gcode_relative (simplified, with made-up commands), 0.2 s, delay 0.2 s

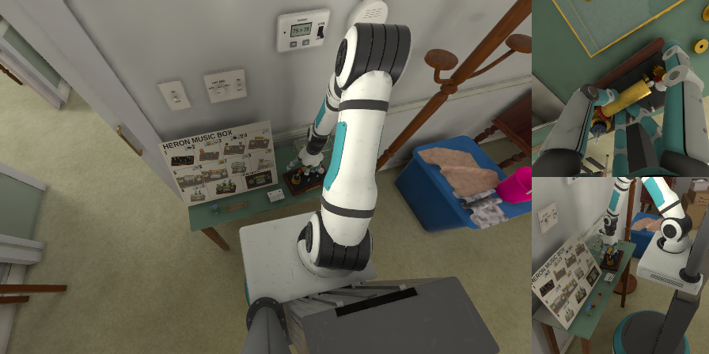R 454 -127 71, 0 0 -100, -98 -19 0, 20, tips 0 -19 146, 91 -30 145, 10 14 146, -10 14 146, -89 -29 145. Camera 6 172 915, 46 -10 -88, -21 -98 0

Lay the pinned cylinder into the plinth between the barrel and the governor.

G91 G1 X-0.1 Y0.5 Z-5.9 A0.0 B0.0 C0.0 S4.8
